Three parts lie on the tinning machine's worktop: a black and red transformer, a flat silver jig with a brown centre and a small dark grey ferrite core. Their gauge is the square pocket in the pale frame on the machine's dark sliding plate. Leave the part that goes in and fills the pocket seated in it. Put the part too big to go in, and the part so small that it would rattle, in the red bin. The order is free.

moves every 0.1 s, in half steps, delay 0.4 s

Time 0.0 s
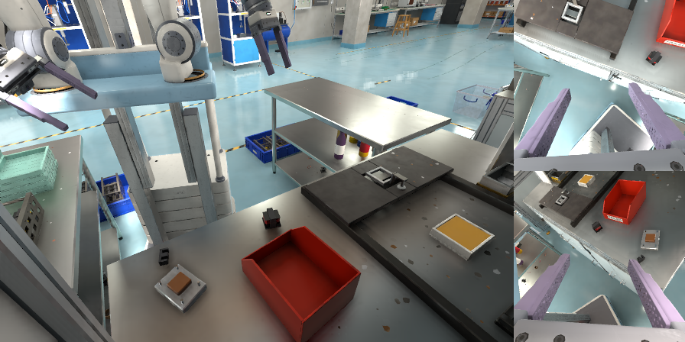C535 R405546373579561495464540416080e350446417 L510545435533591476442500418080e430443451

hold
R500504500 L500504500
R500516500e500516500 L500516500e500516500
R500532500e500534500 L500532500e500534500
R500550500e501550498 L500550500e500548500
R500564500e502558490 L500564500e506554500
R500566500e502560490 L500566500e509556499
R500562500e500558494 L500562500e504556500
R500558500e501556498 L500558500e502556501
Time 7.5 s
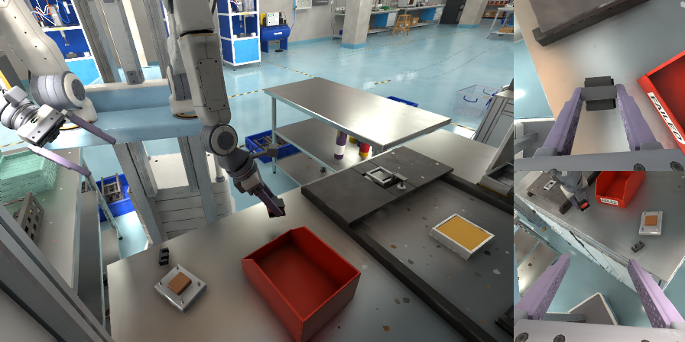C535 R405574373579561495464540416080e350473417 L507617377550586505512499401043e464494399

L622460551504550500500
L624464551506550502500
L622470551506550502500
L608476543504544501500
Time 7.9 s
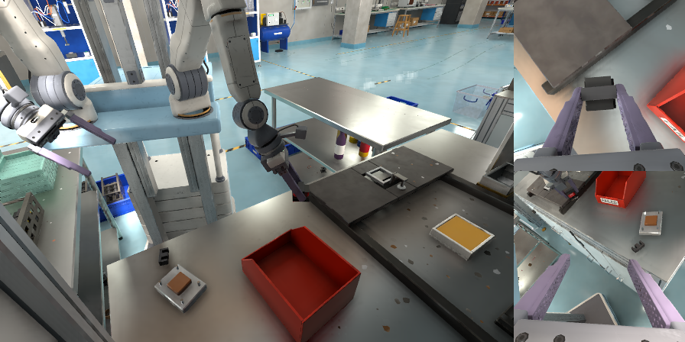C535 R405574373579561495464540416080e350473417 L526610383549587491485498401043e473488413

L589484535503536499500
L574488529501532498500
L576492530499532497500
L594494535493536495500
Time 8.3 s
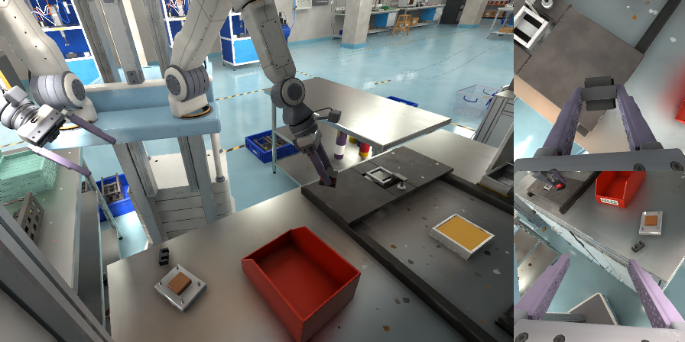C535 R405574373579561495464540416080e350473417 L545605391544588480459500409043e482488425

L612498542491540496500
L622502544491546494500
L621506548494548493500
L611516546500550496500
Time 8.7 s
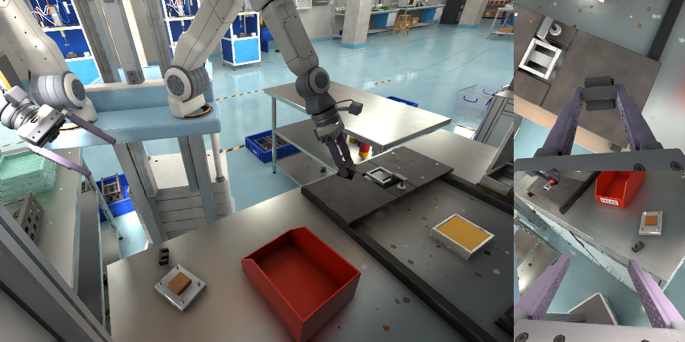C535 R405574373579561495464540416080e350473417 L557604396540587473443501418043e489491431

L595524542503546497500
L572536535504540500500
L548536525504530501500
L525526514
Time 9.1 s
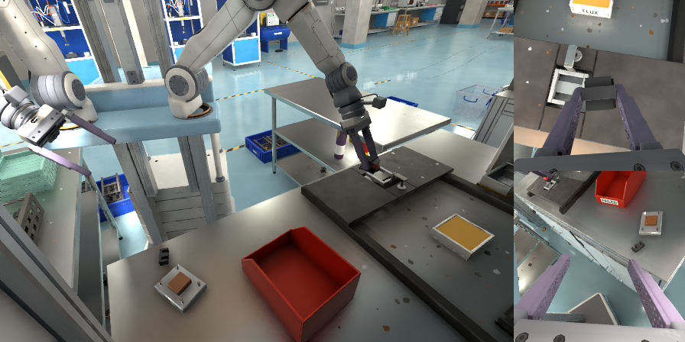C535 R405574373579561495464540416080e350473417 L577605403533585460424499435043e502501439

L510512506502508501500
hold
hold
hold
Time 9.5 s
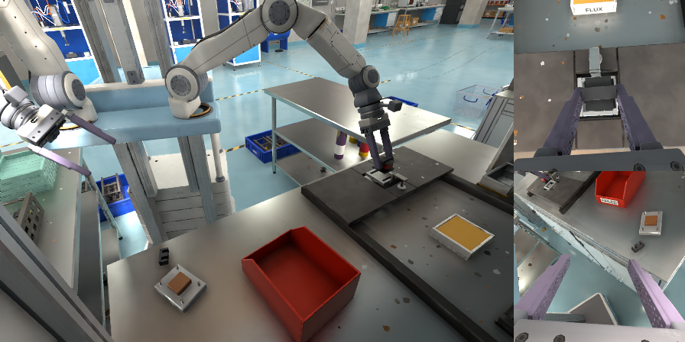C535 R405574373579561495464540416080e350473417 L586610408525586456413500451043e511513443

L500508500
L498516499502498501500
L498522499
L498522499
L500520500
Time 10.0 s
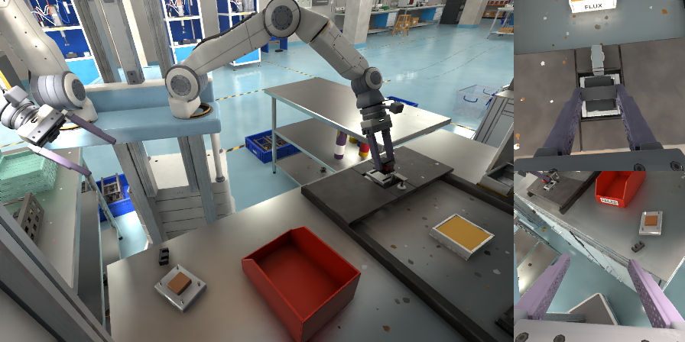C535 R405574373579561495464540416080e350473417 L587611408524587456412500452043e511514443

L500518500
L500512500
hold
hold
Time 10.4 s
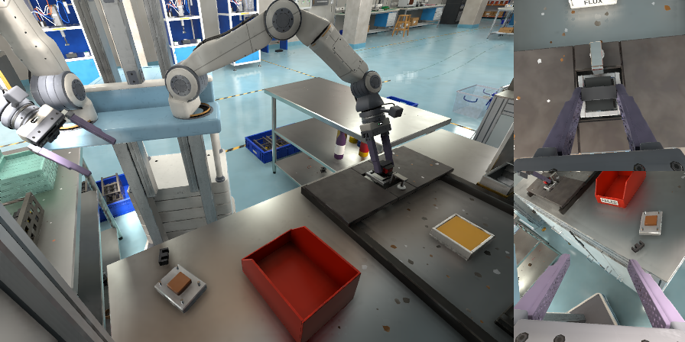C535 R405574373579561495464540416080e350473417 L586614408524587457413500451043e512516442

hold
R510514491502508507497 L500500500500500500517
R522530483502514512492 L500496500
R533548472505524521500 L500476500
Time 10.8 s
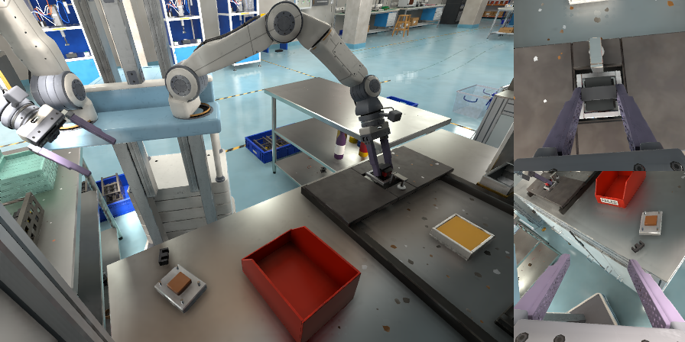C535 R405574373579561495464540416080e350473417 L586616408524587457413500451043e513517442

R539558466507528526496 L500450500
R541564462509532532500 L499420502
R543564463510532534496 L499404502
R540564464509530536500 L500408500
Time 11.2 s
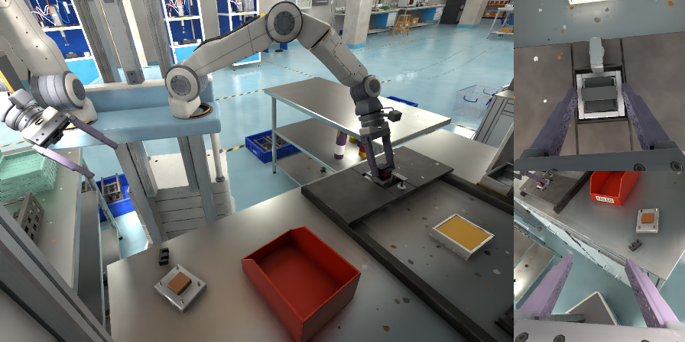C535 R407578371575566491456539419072e352474415 L587615408524587457413500451060e513516442

R539562466507530537496 L500424500
R540562464503532536500 L498454499
R541560462500536532496 L500476500
R541558462495538528500
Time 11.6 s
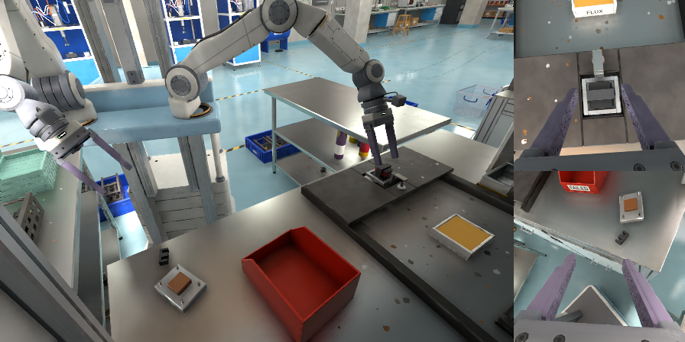C535 R414588365559579484437533430064e360476411 L587602408525587457413501451060e508509443

R541558461492540525496
R542562459489542523500
R545566458486542520494
R547572456481542516500
